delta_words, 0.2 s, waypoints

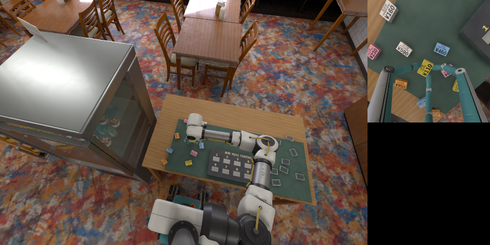R 59 1059 429, 0 100 0, -8 0 -100, 29, tips 0 -30 200, 14 8 200, -14 8 200. Base. Camera 1127, 0 88 48, 100 0 0

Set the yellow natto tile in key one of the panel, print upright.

R right 6 up 14 near 4 tipaway 0 close 15t500509498i496493498m504493498 B500500500
